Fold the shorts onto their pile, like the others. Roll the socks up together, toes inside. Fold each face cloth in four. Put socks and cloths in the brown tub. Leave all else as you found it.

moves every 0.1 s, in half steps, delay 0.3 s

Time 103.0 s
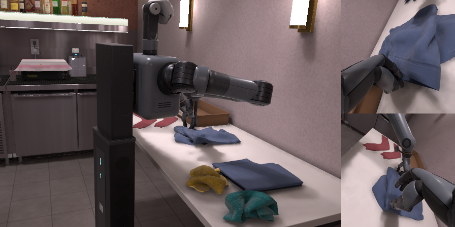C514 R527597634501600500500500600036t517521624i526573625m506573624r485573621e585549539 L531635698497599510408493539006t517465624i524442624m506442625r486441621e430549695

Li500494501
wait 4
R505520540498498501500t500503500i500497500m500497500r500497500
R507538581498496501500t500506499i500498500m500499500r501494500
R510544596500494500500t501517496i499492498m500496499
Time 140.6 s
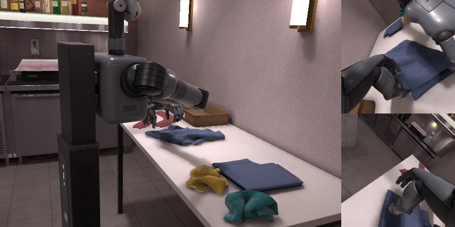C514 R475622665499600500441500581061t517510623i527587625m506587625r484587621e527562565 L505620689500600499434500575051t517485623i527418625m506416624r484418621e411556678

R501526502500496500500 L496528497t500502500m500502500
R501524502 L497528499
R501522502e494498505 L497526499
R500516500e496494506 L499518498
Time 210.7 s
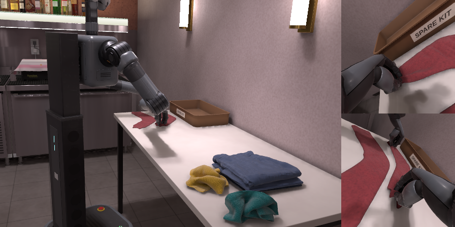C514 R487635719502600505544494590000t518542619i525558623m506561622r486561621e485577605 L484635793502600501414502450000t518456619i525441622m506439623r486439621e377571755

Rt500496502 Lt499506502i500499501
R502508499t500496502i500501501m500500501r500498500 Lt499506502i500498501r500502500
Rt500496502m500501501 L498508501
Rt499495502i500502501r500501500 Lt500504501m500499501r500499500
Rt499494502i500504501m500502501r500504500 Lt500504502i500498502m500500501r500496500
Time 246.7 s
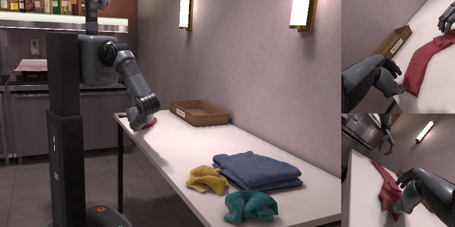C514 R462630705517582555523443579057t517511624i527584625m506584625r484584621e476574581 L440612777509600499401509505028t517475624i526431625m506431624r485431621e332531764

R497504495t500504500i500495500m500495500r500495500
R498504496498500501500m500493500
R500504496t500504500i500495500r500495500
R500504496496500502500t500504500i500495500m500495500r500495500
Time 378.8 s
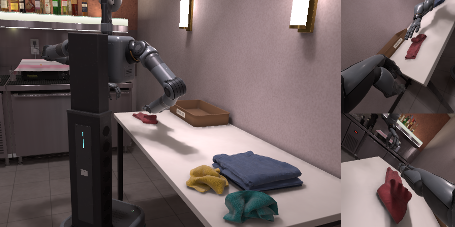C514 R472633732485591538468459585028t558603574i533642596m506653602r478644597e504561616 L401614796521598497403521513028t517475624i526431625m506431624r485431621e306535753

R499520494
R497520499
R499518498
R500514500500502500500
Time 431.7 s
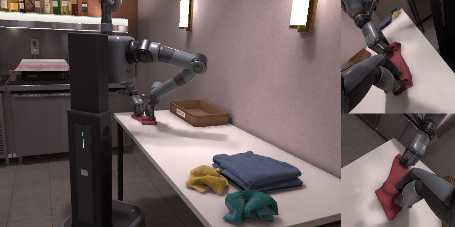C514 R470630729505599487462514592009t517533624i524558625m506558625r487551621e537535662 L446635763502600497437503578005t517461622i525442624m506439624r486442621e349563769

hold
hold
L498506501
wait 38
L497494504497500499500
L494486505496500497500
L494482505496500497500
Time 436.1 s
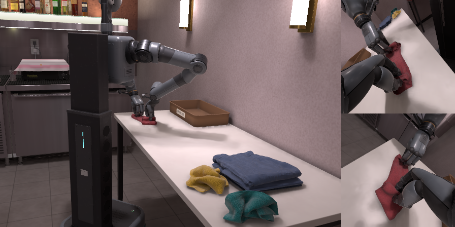C514 R470630729505599487462514592009t517533624i524558625m506558625r487551621e537535662 L446635763502600497437503578002t517459622i525442624m506440624r487444621e348563769

L496480504496500497500t502487495
L499478503494500496500
L499478503493502495500i499510497
L499480503493502495500m500504499
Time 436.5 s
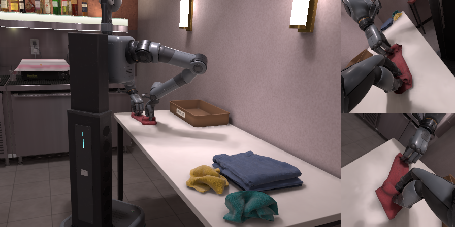C514 R470630729505599487462514592009t517533624i524558625m506558625r487551621e537535662 L445632763504600495437506577001t517458622i525441624m506440623r487444621e347562769

L499480503496502496500r500501500
L498488501496502497500t502486495
Li499511496
Lm500504498
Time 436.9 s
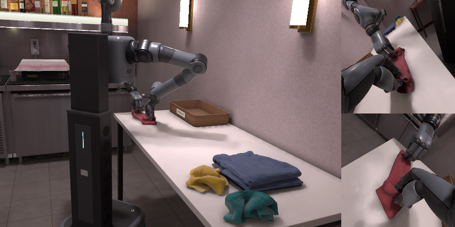C514 R470630729505599487462514592009t517533624i524558625m506558625r487551621e537535662 L445627764508599490438513578001t517458622i525441624m506440624r487444621e345561770

Lt502486494m500505498r500501500
hold
hold
hold
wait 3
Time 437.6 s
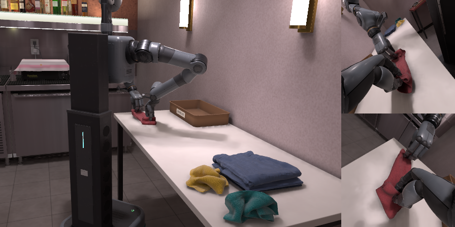C514 R470630729505599487462514592009t517533624i524558625m506558625r487551621e537535662 L445626764508599489439514578000t517458622i525441625m506441624r487446621e345561770

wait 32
R500500500502500499500
R502502499507500501500r500501500
R502506499511500504500t500501500i500501500m500501500r500505500
R501506497511500504500t500499500i500503500m500503500r499508500
R499502498508500503500t501500500i500503499m500503500r499508500
R498500501505500502500t500497500i501505499m500505500r499508500
R500500504505500502500t500499500m500502500r500504500
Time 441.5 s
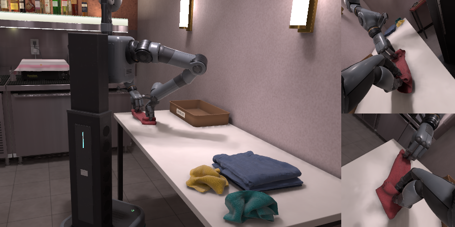C514 R470631729504600491462510592009t517533624i524558625m506558625r487553621e536535660 L445626764508599489439514578000t517458622i525441625m506441624r487446621e345561770

R498500505505500502500t500495500i501506500m500505500r500505500
R497500504504500503500i500502500m500502500
R498498505504500503500t500493500i500503501m500505500r500505500
R499498507505500502500t500497500i500501500m500502500r500503500
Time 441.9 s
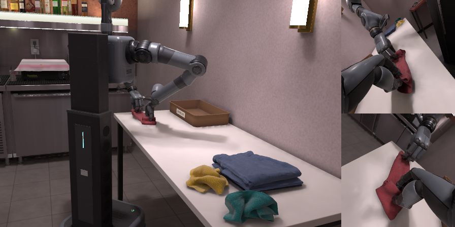C514 R470631729502600496462505592014t517531624i525562624m506562625r486561621e536536657 L445626764508599489439514578000t517458622i525441625m506441624r487446621e345561770

R496498506t500497500i500503500m500504500r500504500
R495496507503500501500t500499500
R494492510503500501500t500497500i500504500m500504500r500504500
R495490512504500503500t500499500i500502500m500502500r500502500
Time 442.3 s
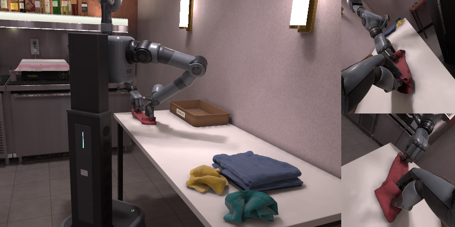C514 R470631731501600499462501593025t517525624i525567625m506566625r486567621e536537656 L445626764508599489439514578000t517458622i525441625m506441624r487446621e345561770

R496486511505500502500t500497500i500503500m500503500r500503500
R497486508508500503500
R496484506511500504500i500502500m500502500r500502500
R498482505512500505500t500498500i500502500m500502500r500502500
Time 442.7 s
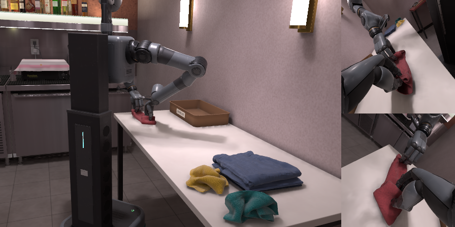C514 R469630732500600501462499593030t517524624i526569625m506570625r485570621e535538656 L445626764508599489439514578000t517458622i525441625m506441624r487446621e345561770

R498478505514500506500
R501474502514500506500t500498500i500502500m500502500
R501468497514500506500r500501500
R499466498513500504500
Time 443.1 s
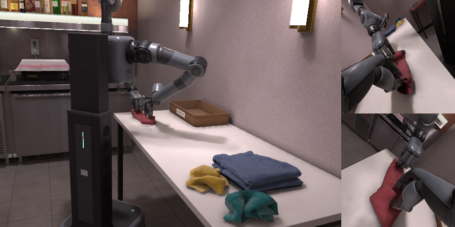C514 R468627734498600508462492592034t517522624i526572625m506572625r485572621e535538653 L445626764508599489439514578000t517458622i525441625m506441624r487446621e345561770

R499480498508500503500
R500494500
hold
hold
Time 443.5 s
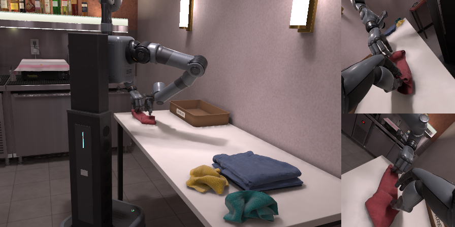C514 R468619735493598519463479591038t517520624i526574625m506574625r485574621e534536646 L445626764508599489439514578000t517458622i525441625m506441624r487446621e345561770

R518476491504500503500 L503492496503500501500
R533456481506498504500 L505486493504502503500
R531462478504496503500 L505486493
R523474484504498503500e494458474 L505490493503502501500
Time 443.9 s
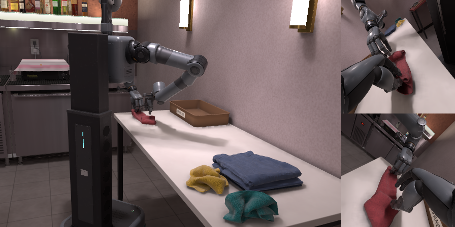C514 R468619735492598520463478590038t517520624i526574625m506574625r485574621e534535645 L445626764508599489439514578000t517458622i525441625m506441624r487446621e345561770

R521480487504498503500 L506492495
R521484487 L504494496501502502500
R520486486501496502500 L505492493501504502500
R526488485 L506490490503504501500
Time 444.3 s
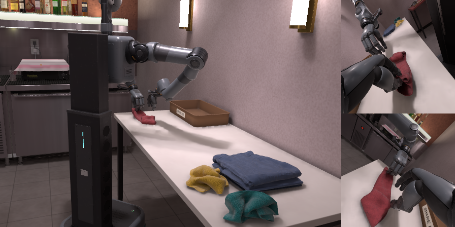C514 R473611732490597523462475589038t517520624i526574625m506574625r485574621e532525638 L446624763507599491439512579000t517458622i525441625m506441624r487446621e346560771

R533490481503498501500e450540418 L508490489503504501500
R534490483503498501500e448542428 L506490490503504501500
R543490478503496501500e448530437 L510488488504504503500
R563488469503494501500e437528433 L517484480506506504500
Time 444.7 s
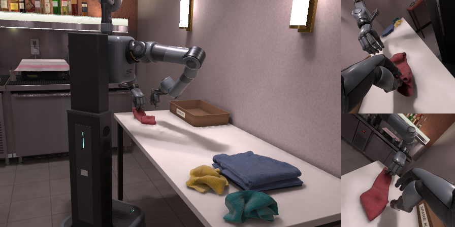C514 R479608728488596524460473588038t517520624i526574625m506574625r485574621e527525627 L447622761506600492441510580000t517458622i525441625m506441624r487446621e347560771

R577488457503492501500 L524480472507508505500
R581490452503492501500 L527478469507508505500
R574494456503492501500 L527482469507510505500
R558498464501492502500 L526486471509510504500
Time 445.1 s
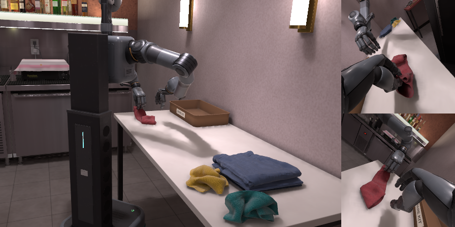C514 R489605723487596526458471586038t517520624i526574625m506574625r485574621e514533611 L449619758504600495444506583000t517458622i525441625m506441624r487446621e350559773

R547500469500494500500 L523490470509510504500
R539502471500494500500 L523492470509510504500
R534502469 L523490470509510504500
R532504470500496500500 L524492468509510504500
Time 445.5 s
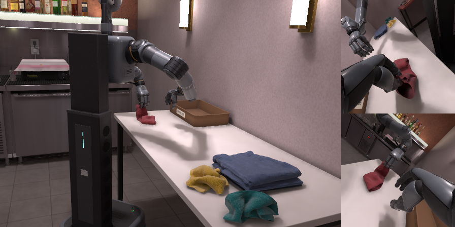C514 R503604714484595527453469583038t517520624i526574625m506574625r485574621e506536604 L454616752500600500449500586000t517458622i525441625m506441624r487446621e358558774

R529504474499496498500 L525494470509510504500
R525504478499496498500 L521494471509510504500
R519504484500496500500 L519496470511510504500
R511502490500496500500 L516498470511510504500
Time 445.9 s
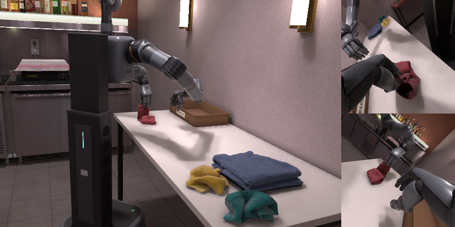C514 R512604707483595526450469581038t517520624i526574625m506574625r485574621e503536602 L460614745496600508457491590000t517458622i525441625m506441624r487446621e367557775

R504500496 L515498468511510504500
L512500467510510502500
R500500500 L511502468510508502500
L511504468511508504500
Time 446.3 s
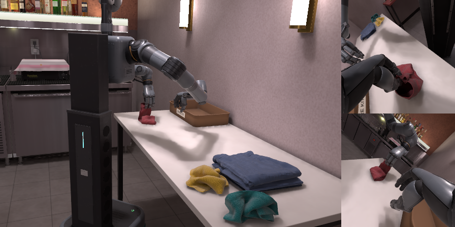C514 R516605703483595526447469579038t517520624i526574625m506574625r485574621e503536602 L464613739494599516464483592000t517458622i525441625m506441624r487446621e375557775

L510506466511508504500
L510506466511506504500
L508506467511506504500
L507506470510508502500
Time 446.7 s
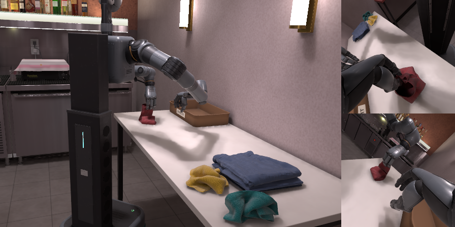C514 R517605703483595526447469579038t517520624i526574625m506574625r485574621e503536602 L467613732493597524471475592000t517458622i525441625m506441624r487446621e383556774

L507508470510508502500
L506508472511506504500
L507508474511506504500
L506510472510506502500
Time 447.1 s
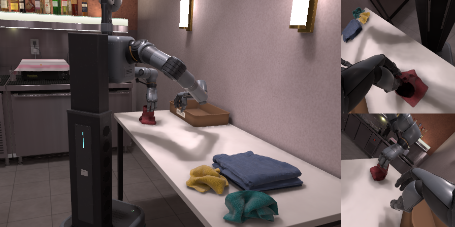C514 R517605703483595526447469579038t517520624i526574625m506574625r485574621e503536602 L469615726492594533477467591000t517458622i525442624m506441624r487446621e390556771

L504512473510504502500
L504512476510504502500
L504514476510504502500
L504516476512504501500
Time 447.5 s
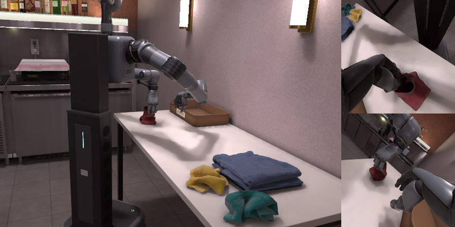C514 R517605703483595526447469579038t517520624i526574625m506574625r485574621e503536602 L470617720492591540482459589000t517458622i525442624m506441624r487446621e397555768

L502516477510504502500
L500518478510504502500
L500516482507504501500
hold
